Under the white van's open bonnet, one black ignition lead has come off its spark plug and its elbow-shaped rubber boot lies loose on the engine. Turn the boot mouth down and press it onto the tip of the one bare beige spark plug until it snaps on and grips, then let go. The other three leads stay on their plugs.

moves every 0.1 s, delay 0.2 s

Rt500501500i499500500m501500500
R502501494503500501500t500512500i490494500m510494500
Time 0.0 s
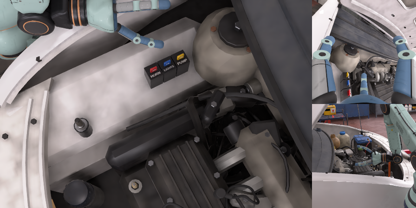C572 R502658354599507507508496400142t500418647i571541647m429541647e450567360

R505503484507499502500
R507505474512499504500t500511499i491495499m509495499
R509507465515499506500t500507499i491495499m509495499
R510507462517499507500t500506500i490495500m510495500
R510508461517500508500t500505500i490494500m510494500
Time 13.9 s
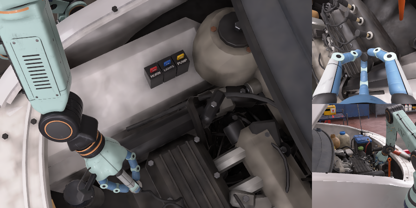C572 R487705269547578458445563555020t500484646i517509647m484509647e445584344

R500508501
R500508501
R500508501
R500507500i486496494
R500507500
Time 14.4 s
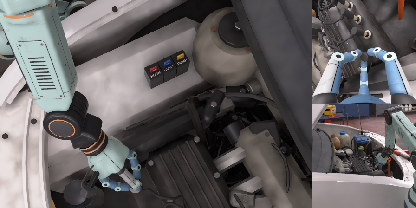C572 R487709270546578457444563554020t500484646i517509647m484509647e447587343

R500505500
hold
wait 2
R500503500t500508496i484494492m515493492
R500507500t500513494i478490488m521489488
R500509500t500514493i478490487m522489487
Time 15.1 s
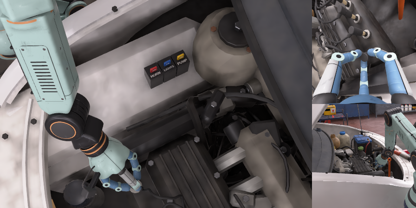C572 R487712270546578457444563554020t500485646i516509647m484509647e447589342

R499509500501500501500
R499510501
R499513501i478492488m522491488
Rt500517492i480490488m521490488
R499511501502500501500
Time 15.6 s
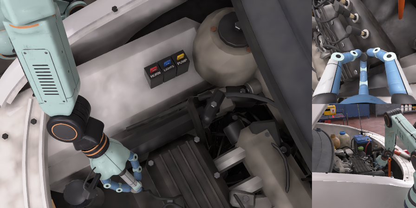C572 R487714269546578457444563554019t500483646i516507646m484507646e447591342

hold
R500511500
hold
hold
R500508500
R500506500
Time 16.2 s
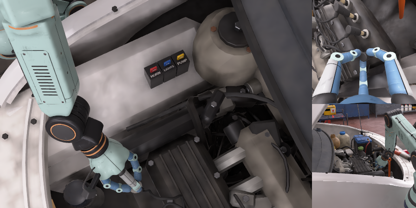C572 R487714270547577458445563554019t500483646i516506645m484506646e447592341

R500503500
R500501501
R500498500
R499497500
R499497500
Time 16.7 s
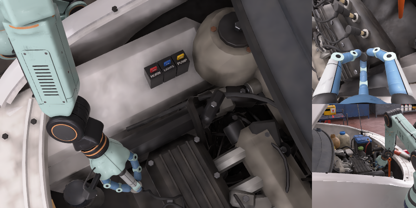C572 R487714270546578458444562555018t500484646i516507646m484508646e447591342

R499497501t500515493i479489488m521488487
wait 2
R499499501t500507496i489494494m511494494
R499501500t500500499i499500500m500501500
Rt500498500i502501500m498501500
R499500501t500496500i503502500m497503500
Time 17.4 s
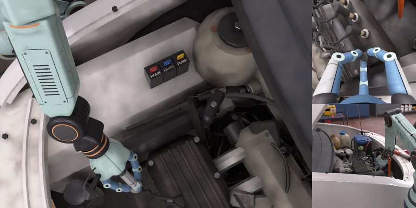C572 R487714270546579459444562555020t500484646i517508646m483508647e447591342

R496494504t500489500i509506500m492506500
R492486508t500486500i510507500m491507500
R489479510t500490500i506505500m493505500
R487474512t500496500m497502500
R484467514
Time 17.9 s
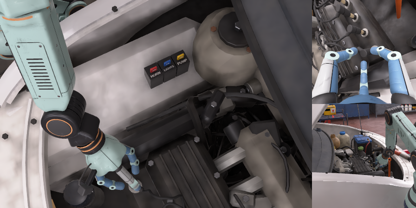C572 R484708272546579458444562555044t500469646i526515647m474515647e445584344

R482461516t500501500
R481459517
R483461517
R487470513
R491479508
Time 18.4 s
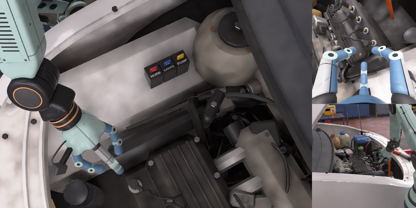C572 R474688281546578458444562555045t500470646i526515647m474515647e438565354

R496490504
hold
R500500500
hold
hold
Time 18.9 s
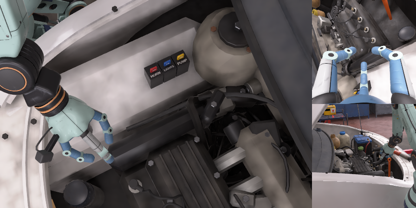C572 R472682283546579459444562555045t500470646i526515647m474515647e436560358

hold
hold
hold
hold
hold
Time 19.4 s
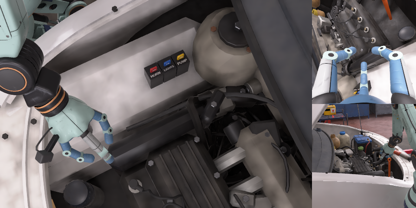C572 R472682283546579459444562555045t500470646i526515647m474515647e436560358

hold
hold
hold
hold
hold
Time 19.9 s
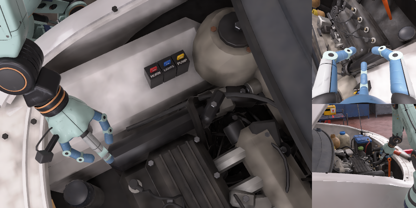C572 R472682283546579459444562555045t500470646i526515647m474515647e436560358

done
